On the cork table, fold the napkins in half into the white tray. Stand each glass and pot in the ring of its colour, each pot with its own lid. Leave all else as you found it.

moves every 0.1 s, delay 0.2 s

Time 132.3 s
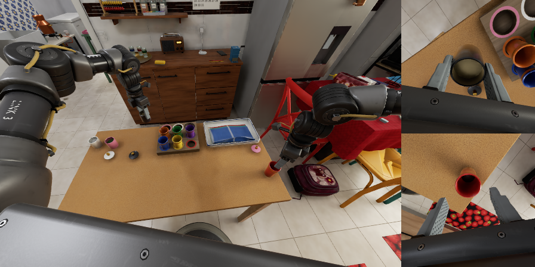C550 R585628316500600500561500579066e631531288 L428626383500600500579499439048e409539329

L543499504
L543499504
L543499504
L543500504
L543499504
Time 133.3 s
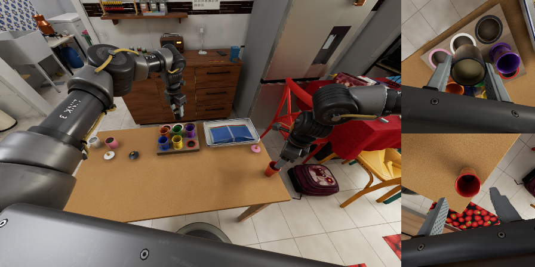C550 R585629316500600500561500579066e631531288 L473626388501600499579499439048e450544334

L516518502e523516496
L505522501
L500523500
L499524500
L500523500
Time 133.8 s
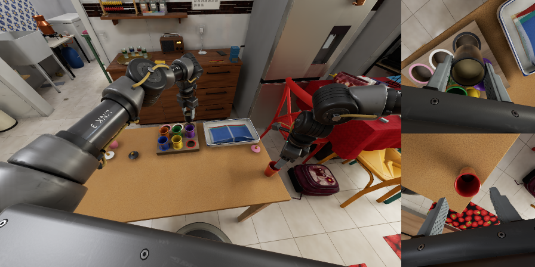C550 R585628316500600500561500579066e631531288 L484634389501600499579499439048e462553332

L500518500
L500513500
L500507500
hold
L500499500
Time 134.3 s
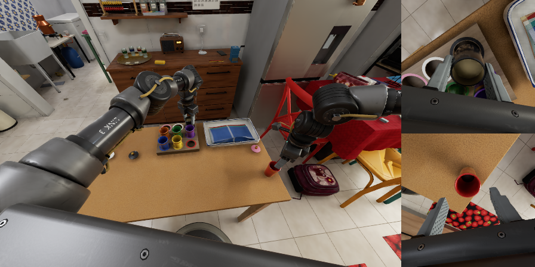C550 R585628316500600500561500579066e631531288 L483643389501600499579499439048e464559331

hold
hold
L499502500
L498505501
L499508500
L500510500
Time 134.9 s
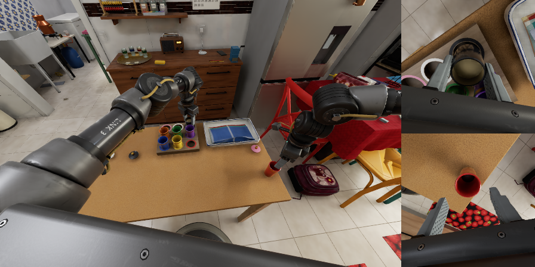C550 R585628316500600500561500579066e631531288 L483644390501600500579499439048e464560331

L500511500
L500510500
L500508500
L500506500
hold
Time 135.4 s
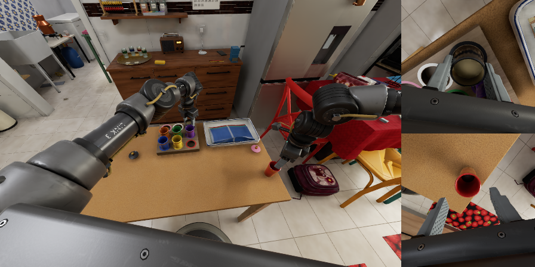C550 R585628316500600500561500579066e631531288 L483649390501600500579499439048e466564330

hold
hold
hold
L500501500500500500515
hold
hold
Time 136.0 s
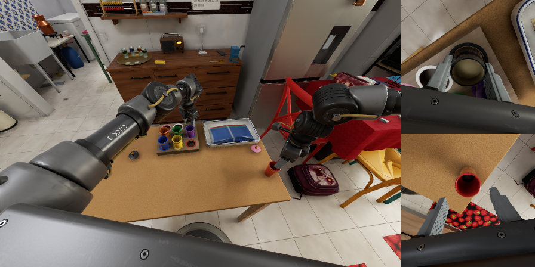C550 R585628316500600500561500579066e631531288 L483650390500600500579499439052e466565330

hold
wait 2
L499492500
L499484500
L500474500
L499469498
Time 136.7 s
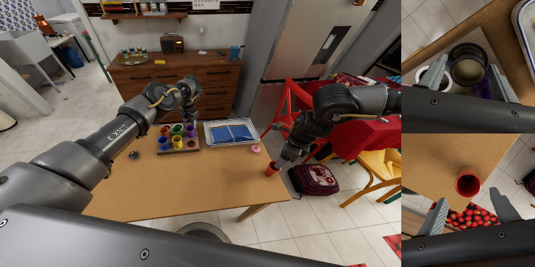C550 R585628316500600500561500579066e631531288 L483649390500600500579500439063e465563330

L491467497
L481472494
L467483491
L457493487e434482506
L452499485
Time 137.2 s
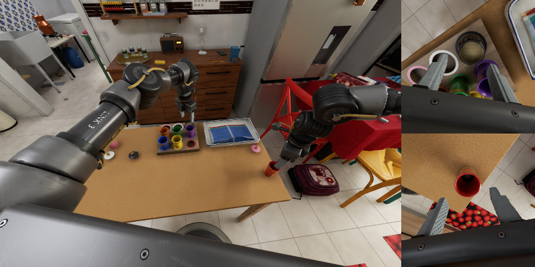C550 R585628316500600500561500579066e631531288 L478634388500600500579500439063e449550334

L451500485
L452500485
L452500485
L452500485
L452500485
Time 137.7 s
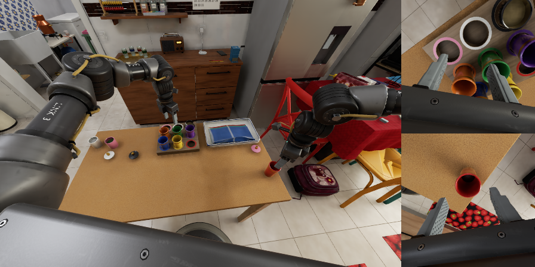C550 R585628316500600500561500579066e631531288 L454634381500600500579500439063e418546332

L452500486e457495485
L452500486e461493484
L452500485e461496482
L452500485
L451500485
